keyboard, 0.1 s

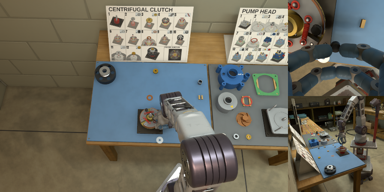R 101 1114 350, 1 100 0, 99 -1 15, 8, tips 18 -12 130, 18 12 131, -18 5 131, -18 -6 131. Base. Camera 1199, 0 92 40, 100 0 0

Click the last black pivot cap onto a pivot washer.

> a15 r8 s2 e6 x8 thumb 0 1 0 index 0 -1 -1 middle 0 -1 -1 ring 0 1 -1
